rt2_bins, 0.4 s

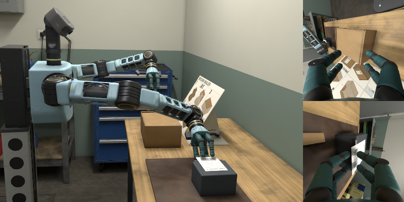R 592 -467 87, -7 -90 -44, -4 -43 90, 14, tips 19 -15 131, 19 15 131, -19 16 131, -19 -15 131. L 542 141 208, -6 -71 -70, 4 70 -72, 55, tips 19 36 131, 19 -36 131, -19 -36 131, -19 36 131. Base. Camera 145 -1464 538, 23 95 -23, 97 -23 3

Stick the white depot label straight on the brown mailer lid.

0 128 128 128 128 128 128 251 128 134 128 128 124 128 128 124 128 128 133 128 128 128 128 128 128 128 127 128 128 128 128 128 128 128 128 128 128 128 128 128 128 128
